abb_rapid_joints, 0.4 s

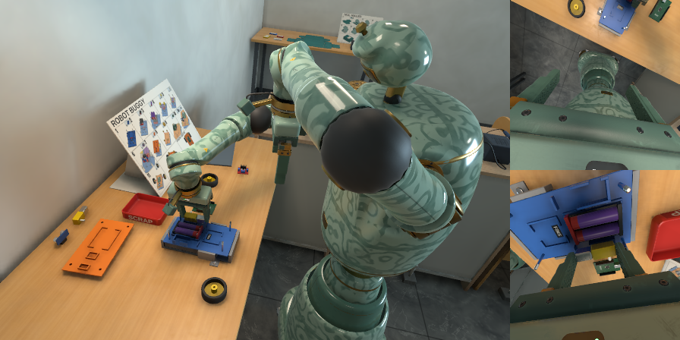R joints 88 -5 -91 52 -141 118 120, 539 2 74, -7 -21 -98, 98 -20 -3, 64. L joints 142 33 -98 121 162 -104 117, 333 103 350, 0 0 -100, 0 -100 0, 110. Torso joints 295. Base. Camera 413 679 728, -4 -82 -57, -100 -1 9
T_ROB_R: MoveAbsJ [88.1,-5.4,-90.9,52.1,-141.1,117.7,119.9], vmax, fine, tool0;
T_ROB_R: g_MoveTo 63.7;
T_ROB_L: MoveAbsJ [142.1,33.0,-97.9,121.3,161.7,-104.0,117.0], vmax, fine, tool0;
T_ROB_L: g_MoveTo 110.0;
Set_torso [294.5];
Set_base [0.0,0.0,0.0];

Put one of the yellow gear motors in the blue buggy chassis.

T_ROB_R: MoveAbsJ [83.4,4.7,-83.7,67.2,-142.1,109.6,127.9], vmax, fine, tool0;
T_ROB_R: g_MoveTo 53.7;
T_ROB_L: MoveAbsJ [142.1,32.9,-97.9,121.2,161.7,-104.0,117.0], vmax, fine, tool0;
Set_base [0.1,0.2,0.0];
